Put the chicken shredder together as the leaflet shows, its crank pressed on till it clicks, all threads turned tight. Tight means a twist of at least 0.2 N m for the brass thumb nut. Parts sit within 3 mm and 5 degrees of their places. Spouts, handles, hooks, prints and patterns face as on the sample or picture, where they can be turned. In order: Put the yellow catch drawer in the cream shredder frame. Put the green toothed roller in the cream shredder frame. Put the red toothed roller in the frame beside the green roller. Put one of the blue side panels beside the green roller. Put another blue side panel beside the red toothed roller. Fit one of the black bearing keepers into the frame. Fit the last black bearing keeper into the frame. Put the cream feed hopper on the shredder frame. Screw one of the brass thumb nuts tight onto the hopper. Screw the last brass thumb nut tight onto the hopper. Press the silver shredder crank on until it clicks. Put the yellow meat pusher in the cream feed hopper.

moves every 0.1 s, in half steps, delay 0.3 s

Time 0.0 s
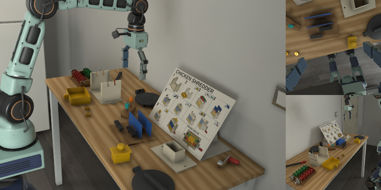C526 R496619554500600500551500414138e418549515

hold
B500501500
B501504500
B502508500
B503512500
B504515500
B505519500
B505522500
B506526500
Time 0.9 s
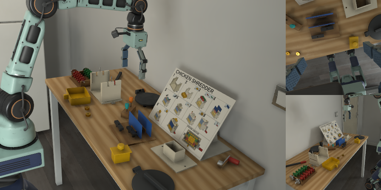C526 R496620557500600500551500414138e417549518

B507529500
B508531500
B508533500
B508535500
B509536500
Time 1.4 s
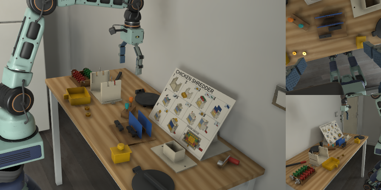C526 R492619570500600500551500414138e413549531

B509537500
B510538500
B509539501
B509538501
B509538500
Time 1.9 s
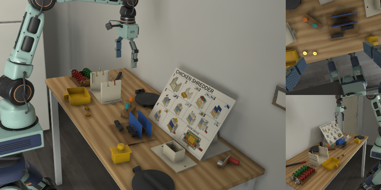C526 R486620589500600500551500414138e408549549

B509537500
B509536500
B509534500
B508532500
B507530500
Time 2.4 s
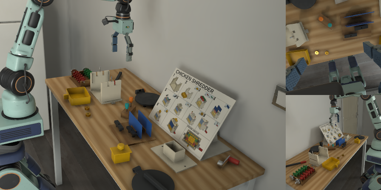C526 R480620609500600500551500414138e402549570

B506527500
B506523500
B505520500
B504517500
B503514500
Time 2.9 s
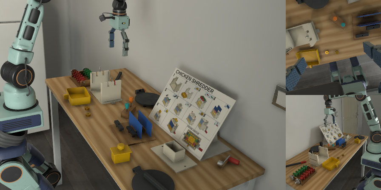C526 R475619626500600500551500414138e397549587

B503510500
B502506500
hold
hold
hold
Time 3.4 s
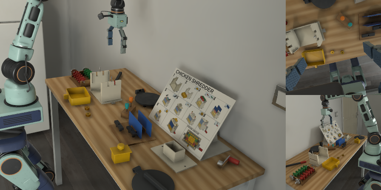C526 R472619635500600500551500414138e394549595

hold
R499502502500502500460
R490508503500506500460
R478516506500514500460
R459532511500528500460
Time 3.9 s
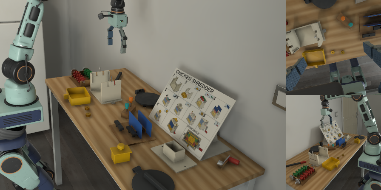C526 R472620635500600500551500414138e394549596

R440548517500542500460
R422564524500554500460
R408574528500564500460
R404578528500568500460
R404576528500568500460
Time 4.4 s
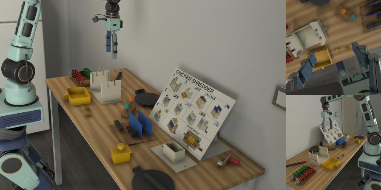C526 R464626638500600500532500405088e389547594

R405576529500568500500
R405576529500568500500
R405578529502568501500
R407576527502568501500
R407576527502568501500
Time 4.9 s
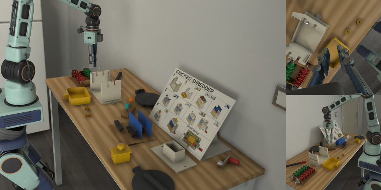C526 R439647646501600500472500404018e380544589

R407574527500568500500
R418568523500560500500
R436556519502548501500
R459546511502532501500
R481534506502514501500
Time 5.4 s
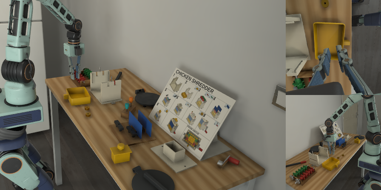C526 R413669653501600499420500440019e377545594

R494518501502504501500
hold
hold
hold
R502508501
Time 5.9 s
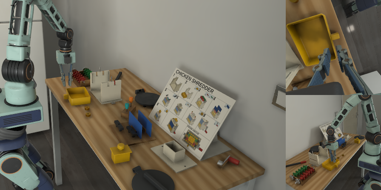C526 R403680656500600500408500461019e376547601

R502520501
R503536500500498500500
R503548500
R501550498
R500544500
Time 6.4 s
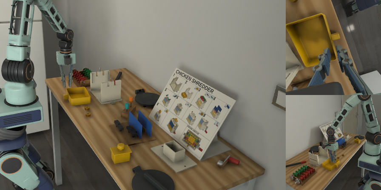C526 R403682656500600500408500461019e376548603

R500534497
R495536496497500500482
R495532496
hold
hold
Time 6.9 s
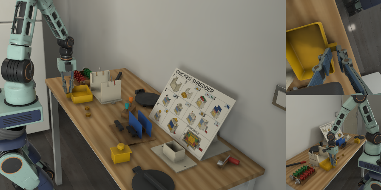C526 R404691657501600502408501460017e378551611

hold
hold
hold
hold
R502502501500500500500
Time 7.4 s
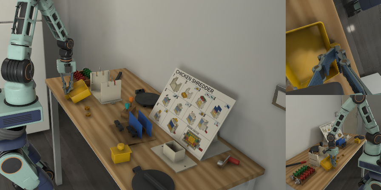C526 R403693656500600500408500460011e378552612

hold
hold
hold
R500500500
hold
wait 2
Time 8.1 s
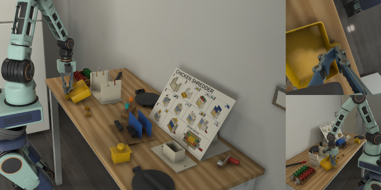C526 R403693657500600500408500460010e378552612

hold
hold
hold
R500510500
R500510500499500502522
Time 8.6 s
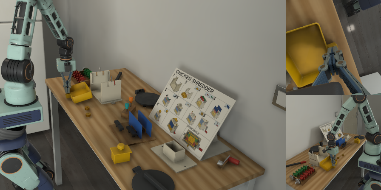C526 R403691657500600501408500460000e378551611

hold
hold
hold
hold
hold
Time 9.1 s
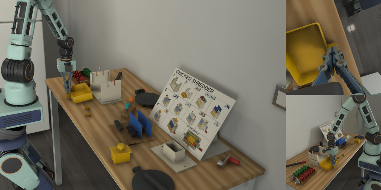C526 R404691657500600501408500460004e378551611

hold
R495510496
R498502496
R504470498
R512430504499500502496
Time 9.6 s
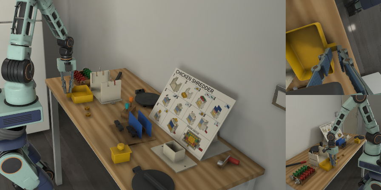C526 R404691657501600501408501460021e378551610

R530404520
R549404535
R572414547499498502500
R583426553
R581440552498498499500
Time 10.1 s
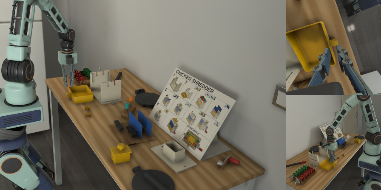C526 R407678658500600501408500460018e377548602

R574452548
R555478537500498500500
R538508523
R519546512
R505574504
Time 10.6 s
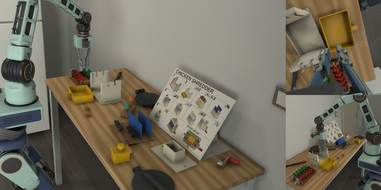C526 R427659671500600499409500459018e382550607

R501592498
R501594498501500498500
R500574500
R498546499
R498520499
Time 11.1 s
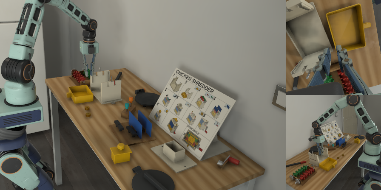C526 R432672674499600499409499458018e387555617

hold
hold
hold
R500510497
R498524496
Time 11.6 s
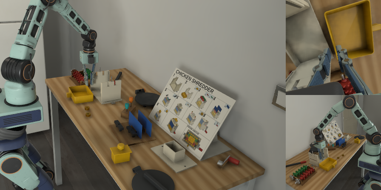C526 R432684674500600500409500458018e389559622

R498538496500498500500
R498546499
R500540500
R500526500
R500512500
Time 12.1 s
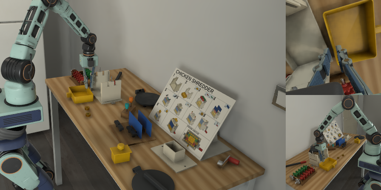C526 R431690674500600500410500457018e390560623

R500504500
hold
R500500500500500500482
hold
hold
hold
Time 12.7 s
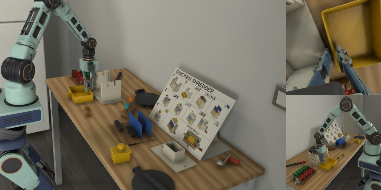C526 R431695674500600500410500457018e391563627

hold
hold
hold
hold
R500484500
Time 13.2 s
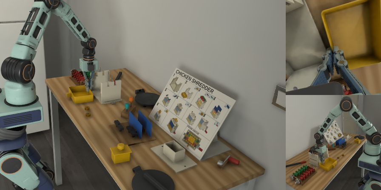C526 R431695674500600500410500457002e391563627

R500466500
R500436500
R499410502
R499388502
R500382500
R500384500
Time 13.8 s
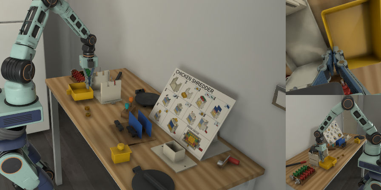C526 R431688674500600500410500457002e389560623

R500396503499498502500
R506430509499484502500
R511462516500466500500
R518488523500446500500
R519496524500430500500
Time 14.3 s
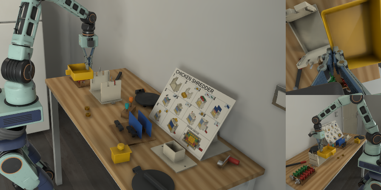C526 R431657674500600500410500457002e383551610

R511502508499426502500
R499500492499428502500
R486498475500426500500
R481498466500418500500
R479500462499414502500
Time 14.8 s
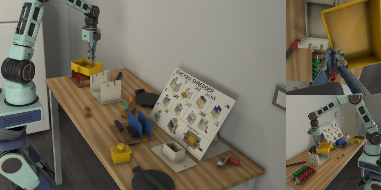C526 R435652678500600500443500418002e387553611

R479500464499416502500
R479500464499416502500
R478498463499416502500
R479498462499414502500
R481498463498416499500
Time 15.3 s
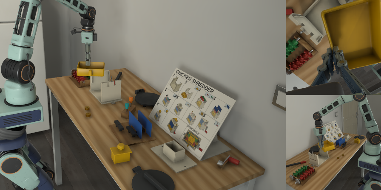C526 R430653670501600500516500401002e386549602

R481500463498416499500
R478500463499414502500
R478500463499414502500
R479500464500416500500
R481502463500414500500
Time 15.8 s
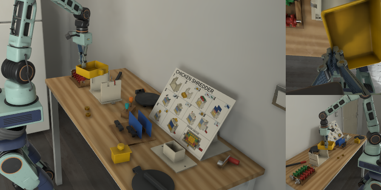C526 R425652659501600500582500442002e382545592

R479510464500416500500
R481542468498428499500
R486576475498442499500
R490604483500460500500
R496614489501476498500
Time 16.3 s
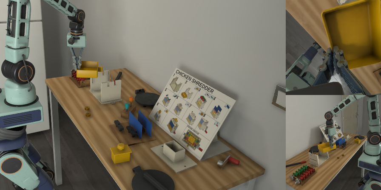C526 R419654649500600501598500519002e377543584

R498612493
R498598496501498498500e539524565
R498570499e527520551
R500542500e517514530
R501518498e508508513
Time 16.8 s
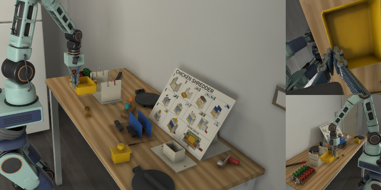C526 R417681645500600500587500550002e385546595

hold
hold
R500498500500498500500
hold
hold
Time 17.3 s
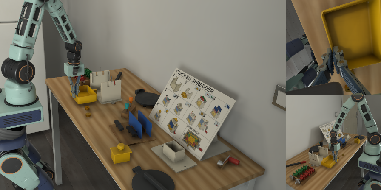C526 R417692645500600501587499550002e390550603

hold
R503500502501500498500
R506500505
R509500504501500498500
R509500504
R509500504501500498500
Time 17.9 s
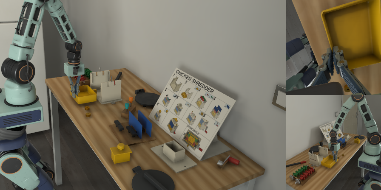C526 R417692645500600501586499551002e390550603

R510500507
R510500507
R509500504
R509500504
R508498506
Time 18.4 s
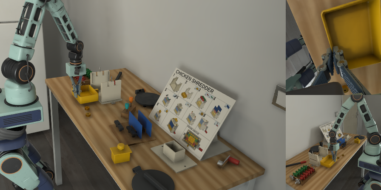C526 R420692647501600501586498551002e391551604

R510498507
R511500506
R509500504
R509500504
R508500506
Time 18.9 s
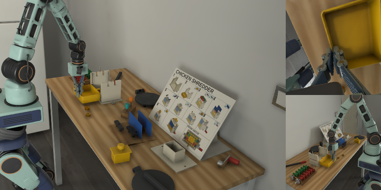C526 R422692648501600501586498551002e392551605

R510500507
R509498504
R508498503
hold
R502500501501500498500
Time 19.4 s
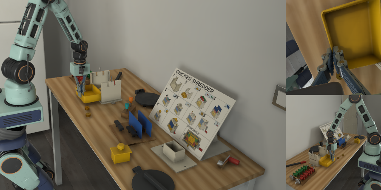C526 R425692650501600501586498551002e394552606

hold
hold
R511498508
R524500515
R536500522
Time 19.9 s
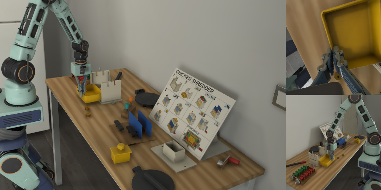C526 R426692650502600501586498551002e394552606

R544500525
R547500528
R545502527
R545500527
R544500525
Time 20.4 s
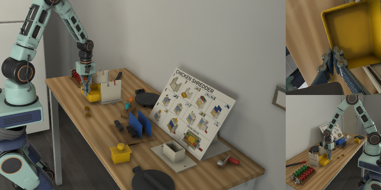C526 R433692655501600501586498551002e398555609

R533500520
R531500519
R536502522
R539502525
R541502526
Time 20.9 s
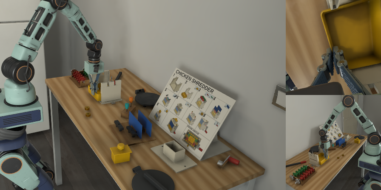C526 R441693660500600500586500551002e404560613

hold
hold
R530500520
R518498513
R500498503
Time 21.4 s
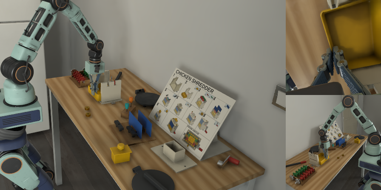C526 R442693659498600499586502552002e406560613

R480496490
R456496475
R436496462
R425496456
R418496453
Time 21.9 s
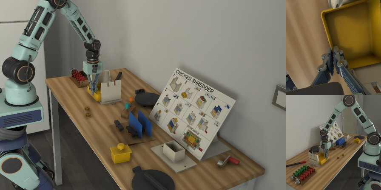C526 R439693658502600502586498551002e403558611

R414494455499508502500
R413490459500520500500
R424488475500536500500
R438488493499552502500
R458492516500568503500
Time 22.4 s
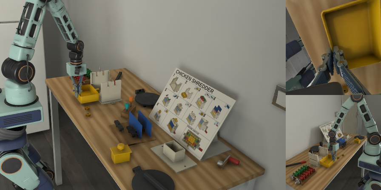C526 R418692646502600502588497547002e391551603

R476496532502580501500
R487498540500584500500
R496498542500584500500e483512535
R501500541503584500500e483512535
R506500542503584500500
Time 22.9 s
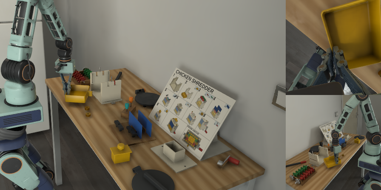C526 R405690648502600500599498490002e382548602

R513500540501584498500
R519500537501584498500
R526498535501584498500
R531498529501584498500
R535500524501584498500
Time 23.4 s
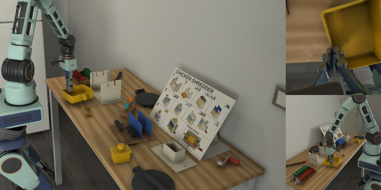C526 R406690660502600499562498422002e378551611

R538500519501584498500
R542500514501584498500
R547502508501584498500
R555502507500584497500
R559504505498580499500
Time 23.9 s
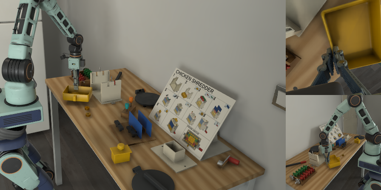C526 R415690667500600498488498401002e377556620

R558506503500572500500
R553506503501560498500
R539504502500542497500
R523502502500526497500
R510502500
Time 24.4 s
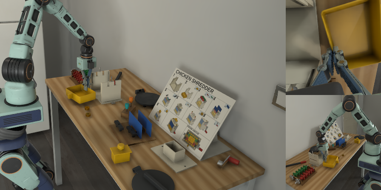C526 R430691668499600499424498435002e380562628

R503500500500502500500
hold
R500498500499500502500
hold
hold
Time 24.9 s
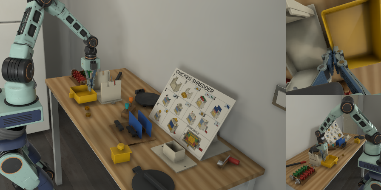C526 R435692668500600499414499449002e381564631

R500500500
R502502501
R505502504
R508502503502502501500
R509504504
R509504504
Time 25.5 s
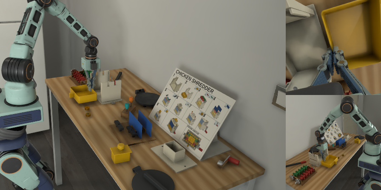C526 R435692668499600498414498449002e382564631

R508502506
R509500504
R509498504
R509500504
R509500504e498508509
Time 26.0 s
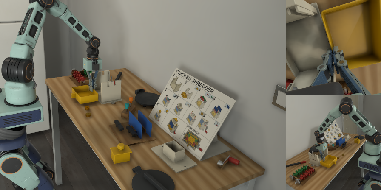C526 R437693670499600499414498450002e383566632

R508500506
R508498506
R509500504
R509500504
R508500506
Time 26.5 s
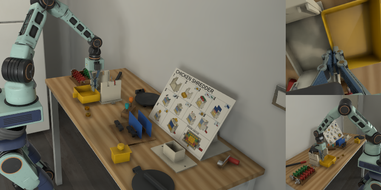C526 R440693671499600499414498450002e384567634

R506498505
hold
hold
R500500500
hold
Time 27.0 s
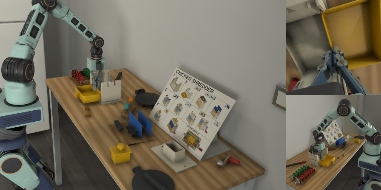C526 R442693673499600499414498450002e385569635

R502500501
R511500506
R523500512
R534500521
R542498524
R547500528
